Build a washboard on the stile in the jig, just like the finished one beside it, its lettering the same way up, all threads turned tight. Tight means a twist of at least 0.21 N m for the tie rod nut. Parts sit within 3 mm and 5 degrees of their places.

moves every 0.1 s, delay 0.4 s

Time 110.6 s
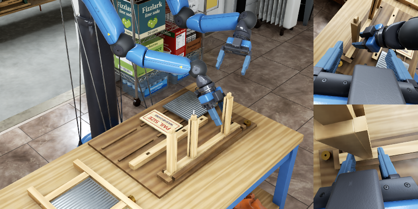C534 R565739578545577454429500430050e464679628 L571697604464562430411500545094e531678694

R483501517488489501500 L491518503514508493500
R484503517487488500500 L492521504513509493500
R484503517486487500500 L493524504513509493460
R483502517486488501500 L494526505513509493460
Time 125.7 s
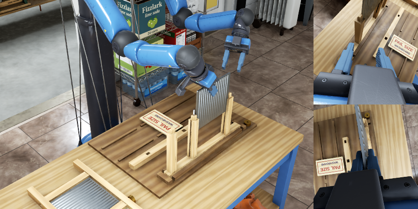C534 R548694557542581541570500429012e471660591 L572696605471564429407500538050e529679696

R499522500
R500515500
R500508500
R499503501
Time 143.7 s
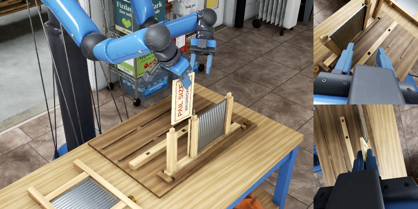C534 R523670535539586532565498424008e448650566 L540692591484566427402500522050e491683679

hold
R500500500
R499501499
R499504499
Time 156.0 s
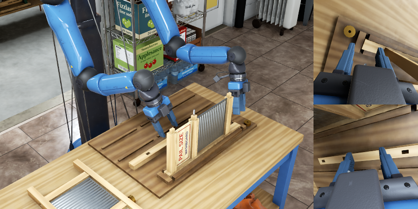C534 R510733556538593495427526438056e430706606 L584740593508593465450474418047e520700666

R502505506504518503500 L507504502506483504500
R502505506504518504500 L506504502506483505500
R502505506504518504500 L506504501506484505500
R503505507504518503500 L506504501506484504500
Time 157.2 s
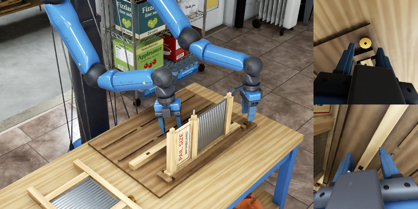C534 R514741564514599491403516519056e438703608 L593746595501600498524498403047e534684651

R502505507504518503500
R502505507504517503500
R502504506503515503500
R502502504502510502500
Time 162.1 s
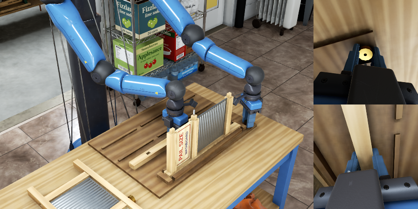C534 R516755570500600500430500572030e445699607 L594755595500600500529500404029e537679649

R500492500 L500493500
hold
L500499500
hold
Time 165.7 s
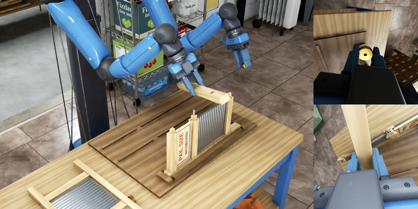C534 R536690556550583477419537455030e452691601 L591704625533588466548453426029e520704676

R503498499493484505500
R503498498493484505500
R503498498493484505500
R503499498493483506500
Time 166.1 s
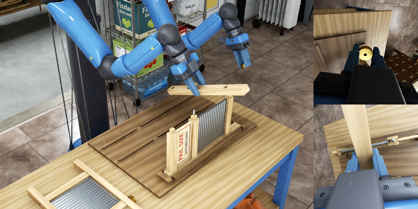C534 R538690555549585482432525431030e455689598 L591704625533588466548453426029e520704676

R503499498493483506500
R502498498493484505500
R502498498494484506500
R502499498494484506500
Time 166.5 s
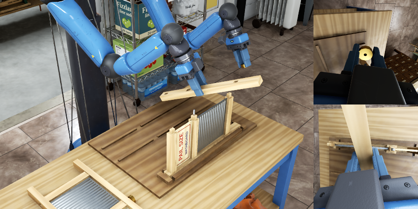C534 R540690554546588485451511414030e457686596 L591704625533588466548453426029e520704676

R502499498493484506500
R502499498493484507500
R501499499494484507500
R501499499494484507500
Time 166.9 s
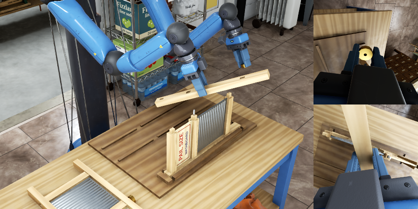C534 R541689553541591488475498403030e460682594 L591704625533588466548453426029e519704676

R501499498494484507500
R502499498494484507500
R501500498495484508500
R500500499495484508500
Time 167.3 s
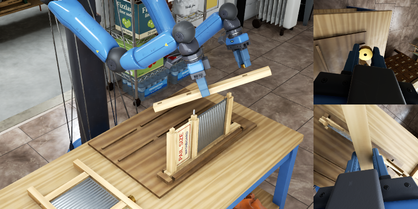C534 R542690552534593488501487401030e463678593 L591704625533588466548453426029e519704676

R500501499496484508500
R500502498497485509500
R499502498498485510500
R499503499500485509500
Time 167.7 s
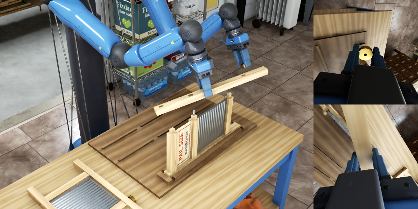C534 R543690551525596488528481406030e467673593 L591704625533588466548453426029e519704676

R498505500503486509500
R497507501505488509500
R497508501506490508500
R498508501505493505500
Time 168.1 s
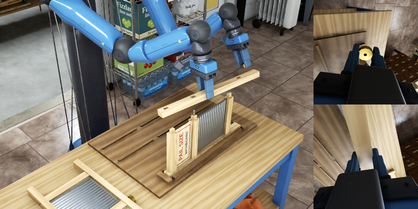C534 R543691550513598489553483417030e470667592 L591704625533588466548453426029e519704676

R498505501503496502500
R499502501502499501500
hold
R499499500500500500500
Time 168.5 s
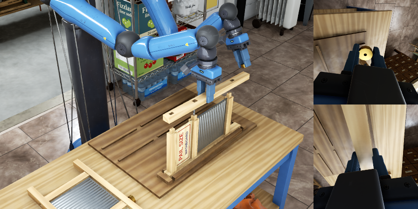C534 R542695551502600498568497427030e473660590 L591704625533588466548453426029e519704676

hold
hold
R500501501
R500503501
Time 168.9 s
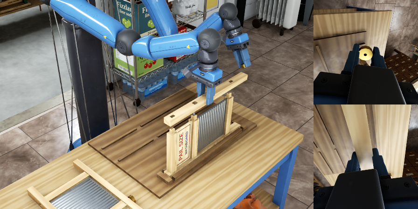C534 R541697551500600500570500428030e474657589 L591704625533588466548453426029e519704676

R500506500
R499510500
R499514500
R500515499
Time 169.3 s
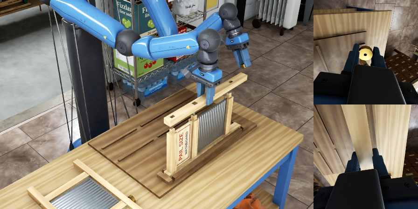C534 R541697551500600500570500428030e474658589 L591704625533588466548453426029e520704676

R500513500
R499512500
R499510500
R500506500
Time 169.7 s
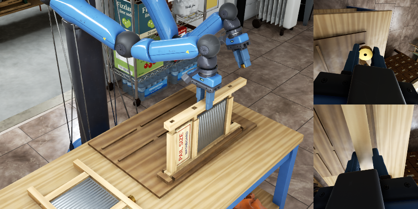C534 R541703551500600500570500428030e473660589 L591704625533588466548453426029e520704676

R500503501
hold
hold
hold
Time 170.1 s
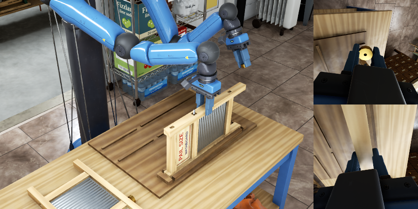C534 R541708550500600500570500428030e472661589 L591704625533588466548453426029e520704676

R500502500500500500520
hold
hold
hold
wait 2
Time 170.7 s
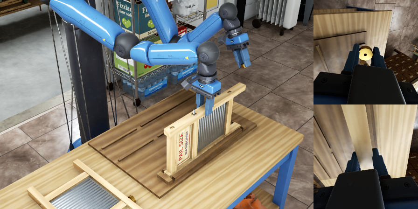C534 R541708551500600500570500428030e472661589 L591704625533588466548453426029e519704676

hold
hold
R500494500 L496498493498499501500
R499487500 L492496483496499502500
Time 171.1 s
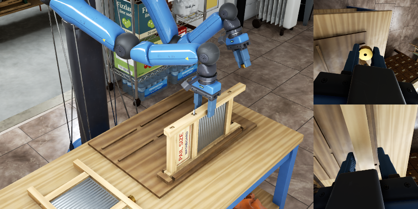C534 R541709551500600500570500428050e472661590 L591704625533588466548453426029e520704676

R496481497501501498500 L486494470494499504500
R493479493501503496500 L480492459492497507500
R486485487503505493500 L475491453490496509500
R479492482504507489500 L473491452490496509500
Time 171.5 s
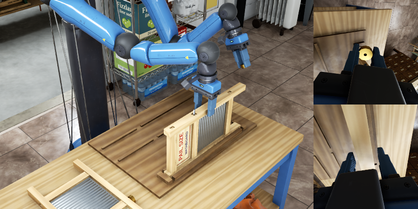C534 R541707551500600500570500428050e472661589 L590703623532588464549452427029e519704676

R472496477505509487500 L471492452491496510500
R468497475507509486500 L470493453492495511500
R466495474508509485500 L470494454494494511500
R464494474508508485500 L469494455496493511500
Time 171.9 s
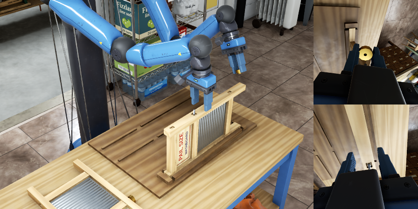C534 R537700546509600503565496424050e469664587 L581700605525586455558449436029e519702670

R462492476508507485500 L469494456499492512500
R461490478509507486500 L469495458501490512500
R461489480510507486500 L469496460504489511500
R463488484511506486500 L470496463506488511500
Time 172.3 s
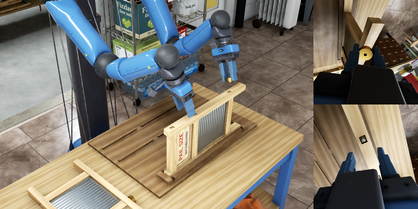C534 R523698535532594510553491415050e454677580 L567697583515584448571454447029e518699661

R467488489511505488500 L472496467508487510500
R471489494510504489500 L475497471510487509500
R480491498507503492500 L478497475511487507500
R489495500504502496500 L480497479511487506500
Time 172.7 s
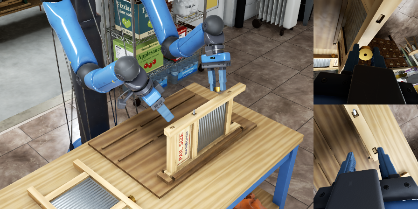C534 R505693526554583518541493409050e438684574 L553696565507588453586470458029e516693649

R495497501502501498500 L482498482512487505500
L484499484513487504500
L485498485512487504500
L486498486512487503500
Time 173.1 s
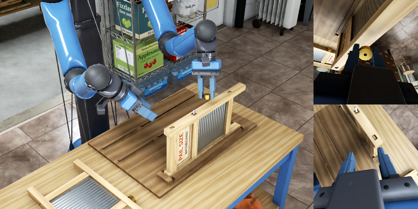C534 R494689523566571524535499406050e427687572 L542695552504595469596488473029e513682634

L488501488510489502500
L491503492508492502500
L494504496505496501500
L497503499
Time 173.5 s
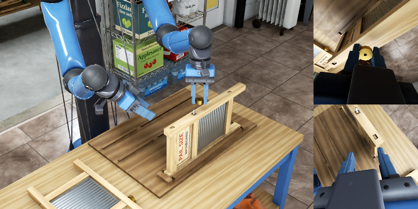C534 R493688523567570524534500406050e426688572 L535694544501599489600498492029e511668623

L499502500500499500500
hold
hold
L500501500
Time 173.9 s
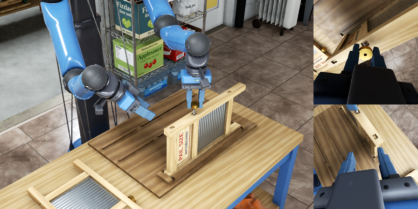C534 R493689523567570524534500406050e426688572 L532696541500600500600500502029e509655616

L500503500
L500506501
L500508501
L500509500
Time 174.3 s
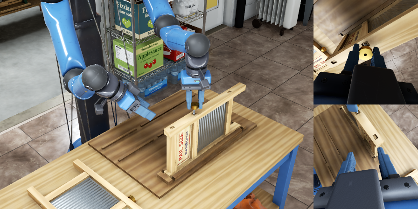C534 R493688523567570524534500406050e426688572 L531696541500600500600500503029e509655616

L500508500
L500506500
L500503500
L500501500
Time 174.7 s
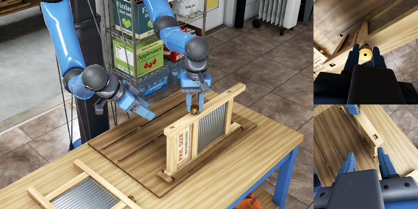C534 R493688523567570524534500406050e426688572 L532700541500600500600500503029e509656616

L500501500500501500500
hold
L500501500
hold
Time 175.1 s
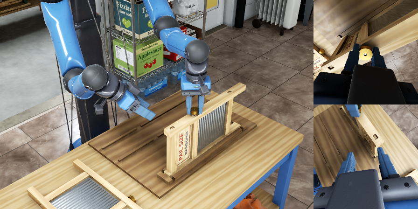C534 R493688523567570524534500406050e426688572 L532702541500600500600500503029e509656616

hold
L500501500500502500500
L500501500500513500500
L500501499500526500500
L500501499500539500500
L500501500500549500500
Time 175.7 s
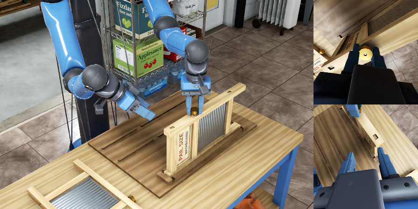C534 R493688523567570524534500406050e426688572 L531702541500600500600500502029e509657616

R500500499 L500501500500553500500
L500501500500553500500
L499501500500553501500
L499501500500553500500
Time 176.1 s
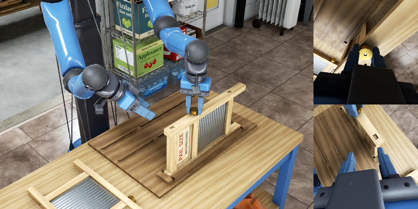C534 R493688523567570524534500406050e426688572 L532702541500600500594500466029e509656616

L499501500500553500500
L499501500500553500500
L500501500500553500500
L500501500501553500500
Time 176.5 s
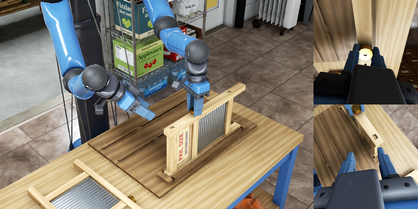C534 R493688523567570524534500406050e426688572 L532702541500600500541500409029e509656616

L500501500501553500500
L499501501500553500500
L499501501500553500500
L500501501500553500500
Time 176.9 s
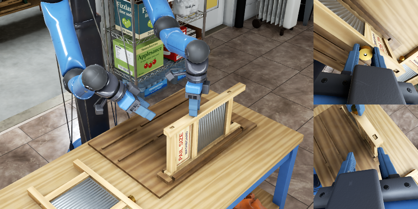C534 R493688523567570524534500406050e426688572 L532702541500600500462500408029e509657617

L500501501500552500500
L500501501501552500500
L501500501501552500500
L501500501500553500500
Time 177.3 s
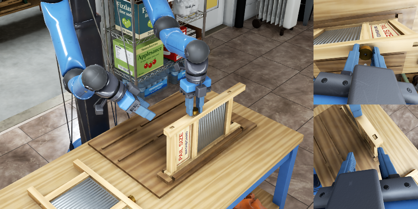C534 R493688523567570524534500406050e426688572 L531702541500600500406500465029e509657616

L501500501500553500500
L501500501500552500500
L501500501500552500500
L501500501500553500500
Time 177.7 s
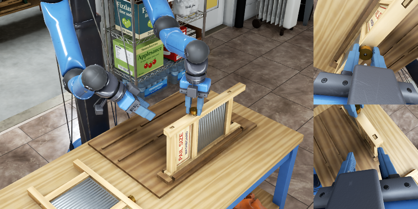C534 R493688523567570524534500406050e426688572 L531702541500600500410500543029e509656616

L501500501500553500500
L501500500500552500500
L501500500500552500500
L501500501500551500510
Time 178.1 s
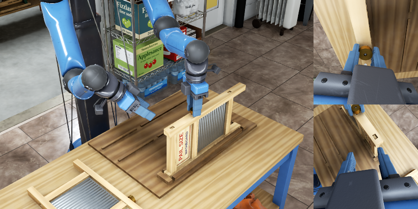C534 R493688523567570524534500406050e426688572 L531702541500600500469500595029e509657616

L500500501500544500508
L500500500500533500500
L500499500500518500500
L500498500500504500500
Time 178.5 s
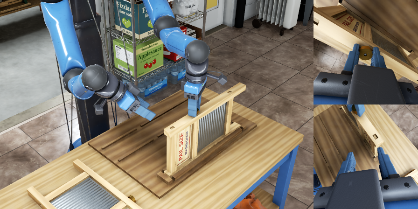C534 R493688523567570524534500406050e426688572 L531702541500600500547500588029e509656616

L500499500500488500500
L500499500500473500500
L500499500500460500500
L500500501500451500500
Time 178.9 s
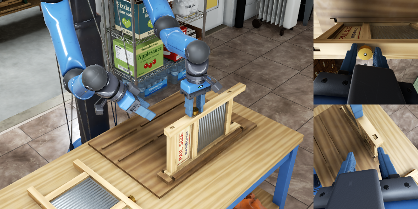C534 R493688523567570524534500406050e426688572 L532702541500600500584500554037e509656616

L500500501500448500500
L500500500500448500500
L500499500500448499500
L499499500500448499500
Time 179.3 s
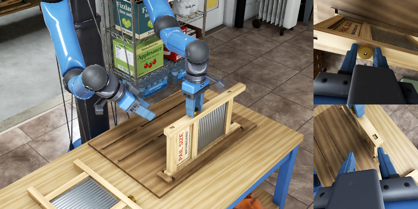C534 R493688523567570524534500406050e426688572 L532702541500600500558500581037e509656616

L499500500500448500500
L500500500500448500500
L501499501500447500500
L500499501500447500500
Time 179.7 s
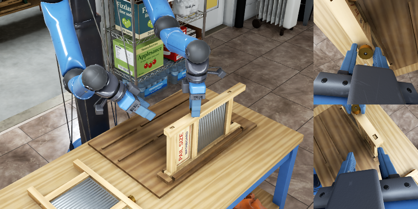C534 R493688523567570524534500406050e426688572 L532702541500600500482500598037e509656616

L500500500500448500500
L499500500500448500500
L500499500500447500500
L500500501500447500500
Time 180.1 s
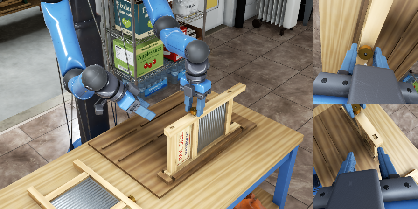C534 R493688523567570524534500406050e426688572 L532702541500600500416500555037e509656616

L500500501500448500500
L500500500500448500500
L500499500500447500500
L500499500500447500500
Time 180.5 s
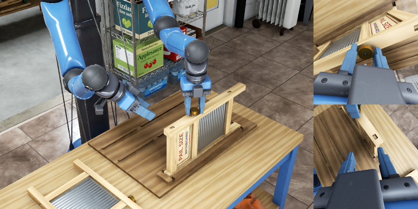C534 R493688523567570524534500406050e426688572 L532702541500600500403500477037e509656616

L500500500500448500500
L500500500500448500500
L500500501500447500500
L500499501500447500500
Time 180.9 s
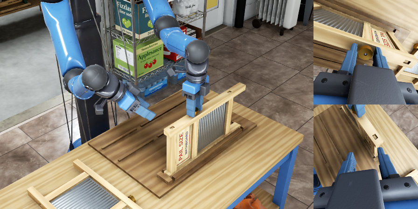C534 R493688523567570524534500406050e426688572 L532702541500600500450500414037e509656616

L499500500500448500500
L499500500500448500500
L500499500500448500500
L500499500500449500481
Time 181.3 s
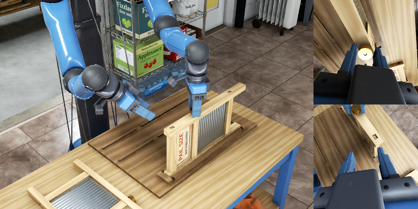C534 R493688523567570524534500406050e426688572 L532702541500600500528501404037e509656616

L500500500500457499500
L500500501500467499500
L500499501500481500500
hold
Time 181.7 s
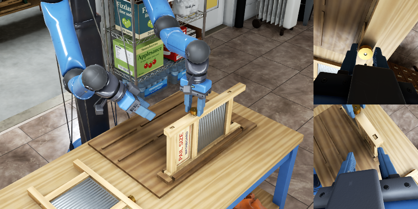C534 R493688523567570524534500406050e426688572 L532702541499600500589501454037e509656616

hold
hold
hold
L500499500500514500500
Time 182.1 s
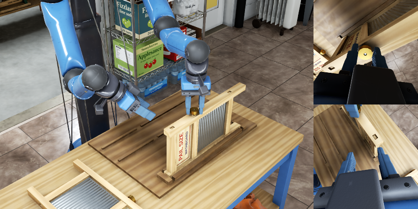C534 R493688523567570524534500406050e426688572 L531702541500600500600500503029e509656616

L500499500500529500500
L500499500500540500500
L500499500500548500500
L500499500500551500500
L499499501500552500500
